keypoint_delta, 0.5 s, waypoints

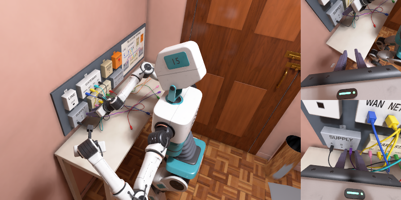R -323 975 964, -70 64 32, 41 0 91, 31. L -233 883 619, -14 81 57, 97 0 25, 31. Base. Camera 1117, 4 66 75, 100 -6 0

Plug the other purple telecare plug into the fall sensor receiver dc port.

R635445459507508508512508505 L500500500
